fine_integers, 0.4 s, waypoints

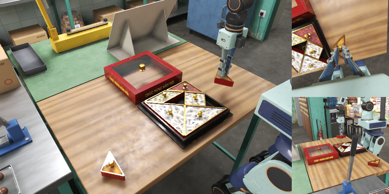R 354 15 124, 0 0 -100, 4 -100 0, 15. Camera -163 701 656, 66 -39 -64, -52 -85 -2
35406,1529,12381,31364,678,73,1466

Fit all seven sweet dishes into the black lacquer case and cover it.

29373,11744,12285,31010,4869,77,0
